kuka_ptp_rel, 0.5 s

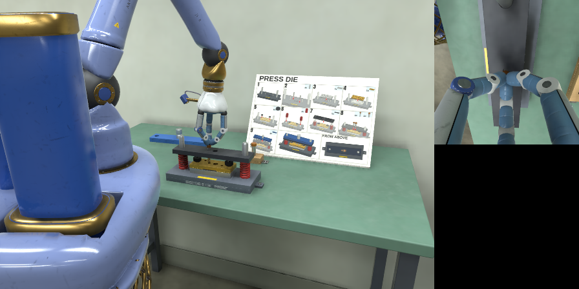R joints 45 20 -5 128 5 38 -2, 278 -242 125, -5 9 -99, 63 -77 -10, 0, tips 0 -8 145, 7 3 144, -7 3 144. Torso joints 583. Base. Camera -707 -299 469, 94 3 -34, 3 -100 -3

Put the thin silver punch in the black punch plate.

PTP_REL {A1 0.09, A2 1.05, A3 0.09, A4 0.16, A5 0.21, A6 -1.20, A7 -0.21}
SET_index({index_x -1.0, index_y -0.1, index_z 0.0})
SET_middle({middle_x 1.0, middle_y -0.1, middle_z 0.0})
